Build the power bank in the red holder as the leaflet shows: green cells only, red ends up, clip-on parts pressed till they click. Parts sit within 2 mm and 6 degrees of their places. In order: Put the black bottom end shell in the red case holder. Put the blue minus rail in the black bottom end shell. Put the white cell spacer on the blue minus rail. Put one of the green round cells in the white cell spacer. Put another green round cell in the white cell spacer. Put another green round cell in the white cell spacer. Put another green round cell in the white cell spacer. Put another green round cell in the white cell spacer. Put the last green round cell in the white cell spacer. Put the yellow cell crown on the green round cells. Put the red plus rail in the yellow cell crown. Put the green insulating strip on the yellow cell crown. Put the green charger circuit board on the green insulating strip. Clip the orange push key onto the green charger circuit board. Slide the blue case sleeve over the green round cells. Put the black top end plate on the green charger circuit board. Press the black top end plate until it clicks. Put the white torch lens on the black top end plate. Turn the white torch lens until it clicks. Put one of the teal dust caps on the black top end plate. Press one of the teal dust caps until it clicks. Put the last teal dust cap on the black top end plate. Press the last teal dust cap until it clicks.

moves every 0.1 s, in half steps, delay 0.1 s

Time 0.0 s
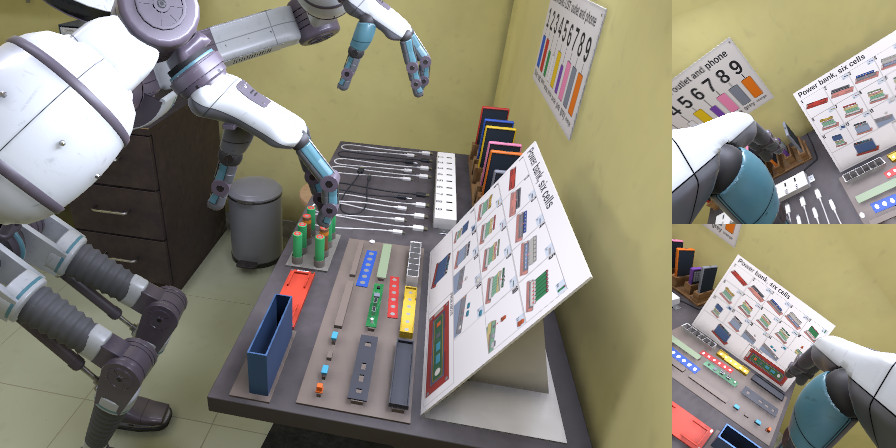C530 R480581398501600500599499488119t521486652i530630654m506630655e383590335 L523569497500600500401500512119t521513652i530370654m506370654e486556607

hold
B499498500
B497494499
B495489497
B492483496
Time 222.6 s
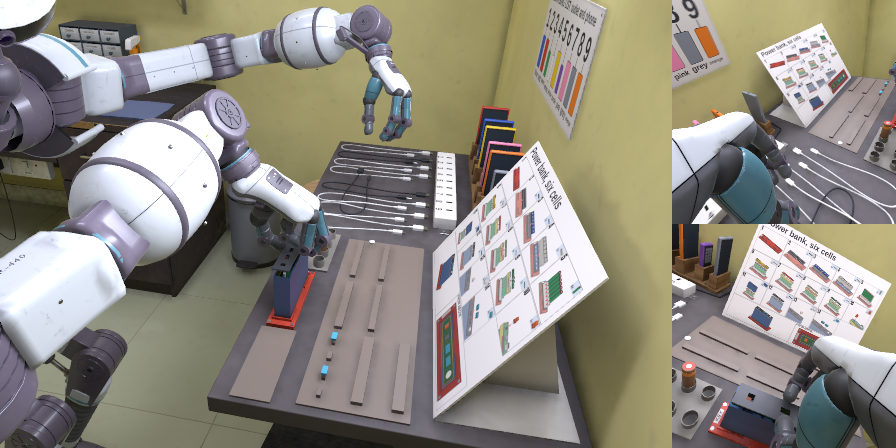C530 R484623431501599511596502471010t524536634i526576635m509556579e420585325 L527607540478595478427499569031t521468653i530417655m506417654e422585613

R499502498506500501500
R500504500504500499500
R500502500504500499500
hold
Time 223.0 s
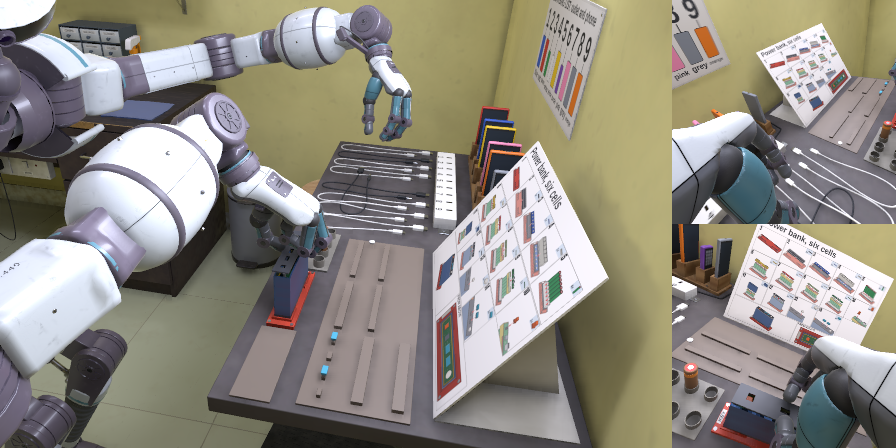C530 R484623431501599514596503471010t524536634i526576635m509556579e419587324 L527607540478595478427499569031t521468653i530417655m506417654e422585613

R500500500
hold
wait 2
R502500499502496499500
hold
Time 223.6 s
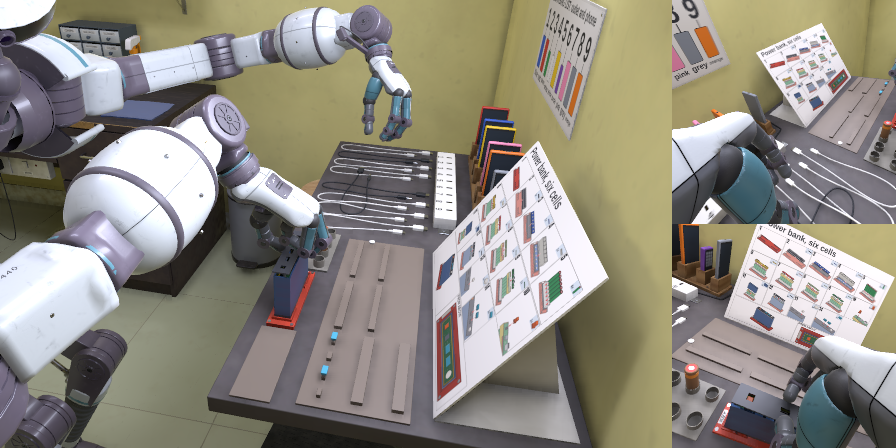C530 R484624432501599516596504471010t524536634i526576635m509556579e419588323 L527607540478595478427499569031t521468653i530417655m506417654e422585613

hold
hold
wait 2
R500502500
R500506500e500494500
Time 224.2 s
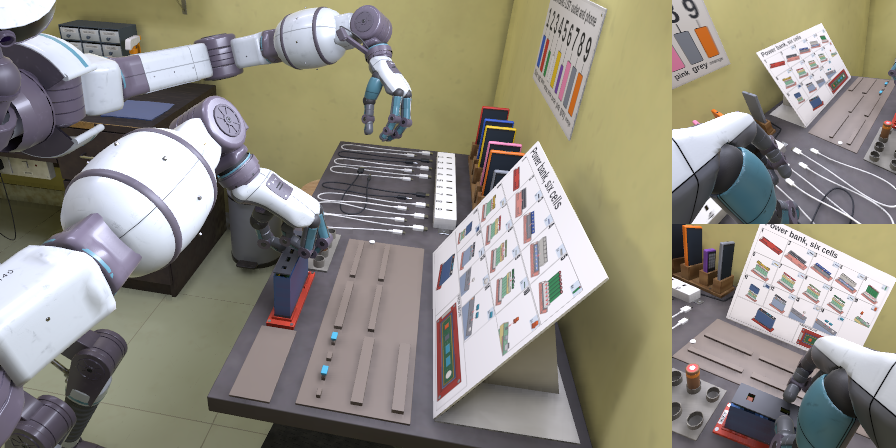C530 R484624431501599516596503473010t524536634i526576635m509556579e418588323 L527607540478595478427499569031t521468653i530417655m506417654e422585613

R498510501
hold
R500502500
hold
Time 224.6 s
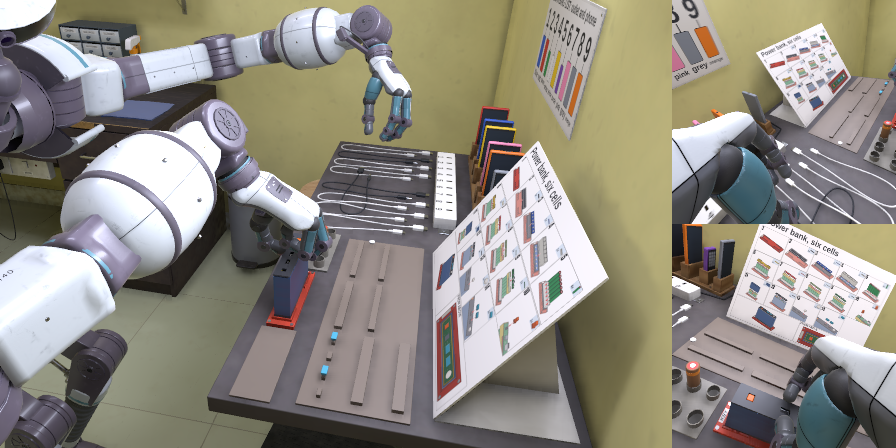C530 R484625432501599516596503473010t524536634i526576635m509556579e418588323 L527607540478595478427499569031t521468653i530417655m506417654e422585613

hold
Rt501505498i501496499
R500498500t500501500i500499500
Rt500499500i500501500
hold
Rt500498500i500502500
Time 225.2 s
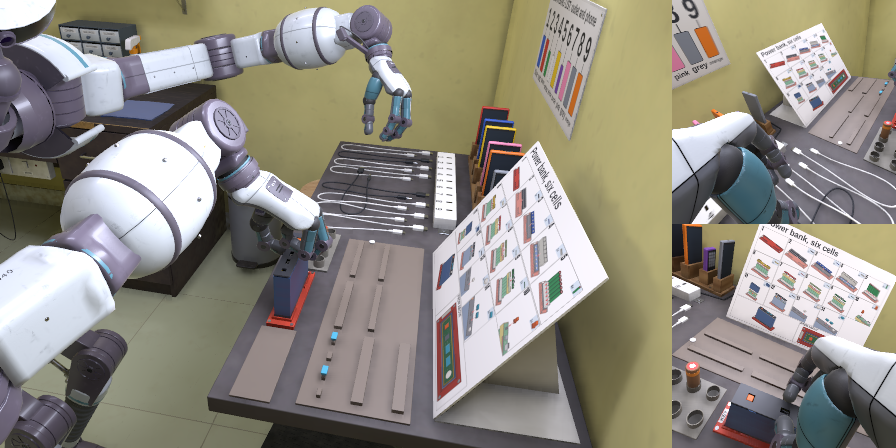C530 R484625431501599516596503473010t524536634i526576636m509556579e418587323 L527607540478595478427499569031t521468653i530417655m506417654e422585613

Rt500498500i500502500
Rt500496500i499505500
Rt500497500i499505500
Rt500499500m500499503
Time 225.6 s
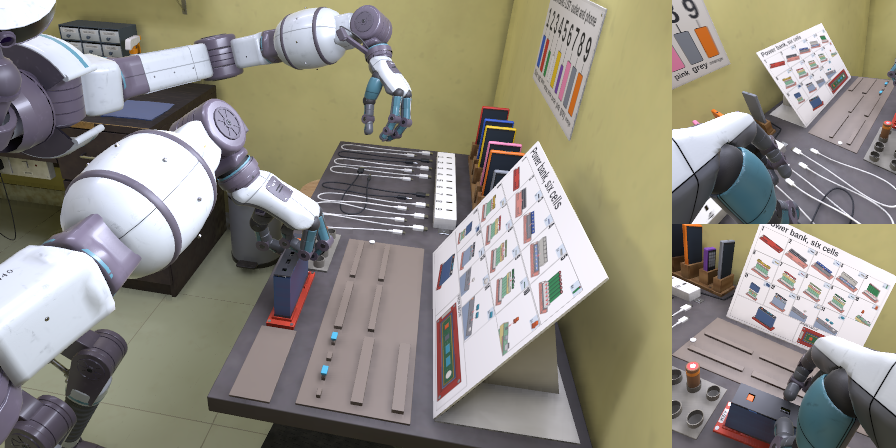C530 R484625432501599516596504473014t524533634i526579635m509556579e418587323 L527607540478595478427499569031t521468653i530417655m506417654e422585613

R500500500497500500500t500501500m500499507
R500494503m500500507
R501492504494500499500m500500508
R501494504491502497500m500500506
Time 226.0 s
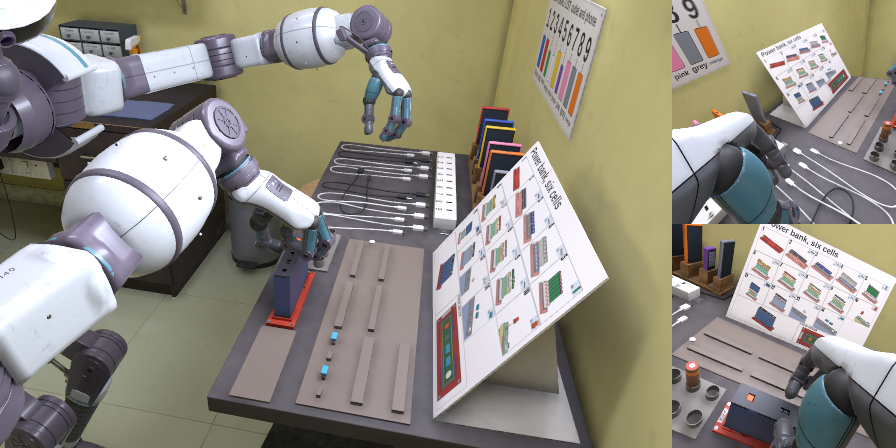C530 R484624432501599515596503473016t524533634i526583636m509555585e418587323 L527607540478595478427499569031t521468653i530417655m506417654e422585613

R501498504488502496500m500499505
R502500506489500498500
R502500506491500497500
R502500506489500495500
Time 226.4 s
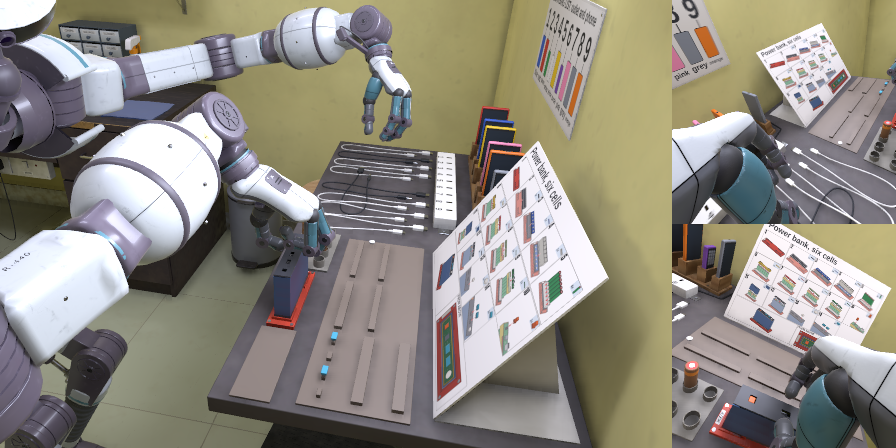C530 R485624432503600508596499472016t524533634i526583636m509554592e422585326 L527607540478595478427499569031t521468653i530417655m506417654e422585613

R501500504488500496500
R500500507489500498500
R501500504492500499500
R501500502496500498500
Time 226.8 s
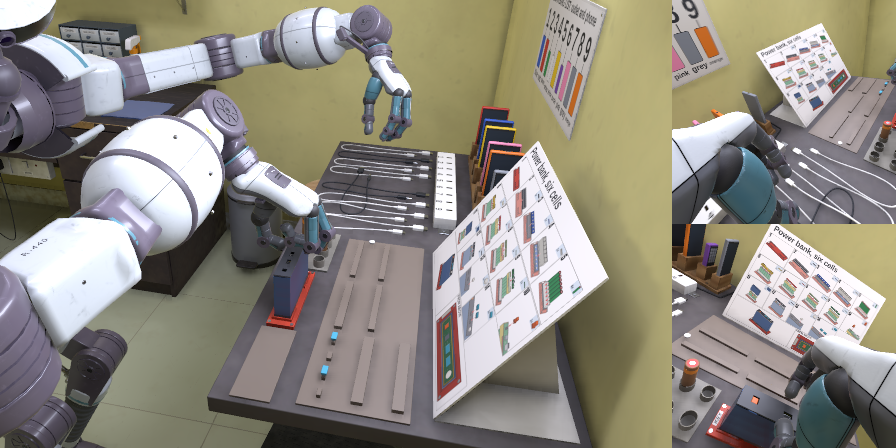C530 R485623433506600500596495472015t524533634i526583636m509554592e425583330 L527607540478595479427499569031t521468653i530417655m506417654e422585613

hold
hold
Rt500503500i500497500
Rt501505500i501495500
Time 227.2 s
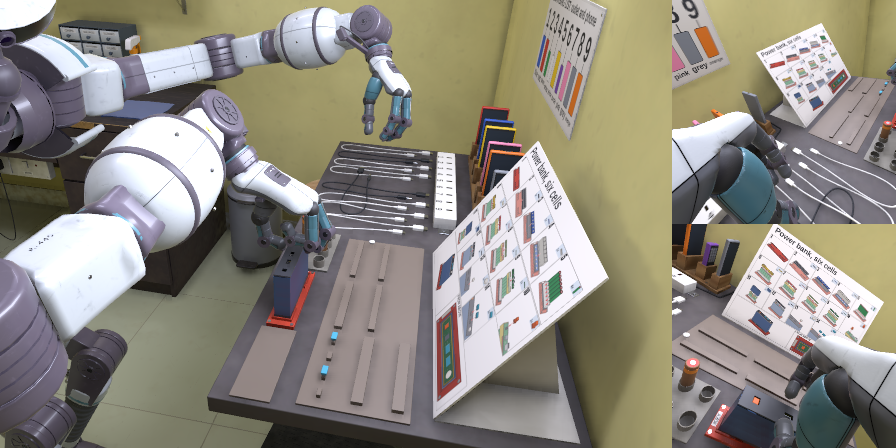C530 R485623433507600499596493472015t524533634i526583636m509554592e426583330 L527607540478595478427499569031t521468653i530417655m506417654e422585613

Ri501495500
Ri501495500
Ri501495500
Rt499502500i500495500
